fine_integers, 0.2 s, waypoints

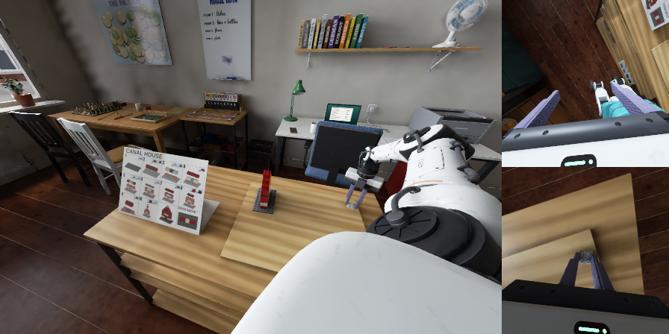R 136 -797 30, 0 0 -100, -100 1 0, 29. L 358 258 494, 0 0 -100, 0 -100 0, 128. Base. Head -49 33. Camera 128 -67 597, 55 -64 -55, -76 -65 0
13583,-79666,3031,-22063,22356,-32,2861,35841,25763,49355,31409,28,15,12800,0,0,0,-8612,5776

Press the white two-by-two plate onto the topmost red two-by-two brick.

14978,-78717,4931,-22264,22172,-12,0,35847,25692,49370,31415,27,13,12800,2,1,4,-8589,5772
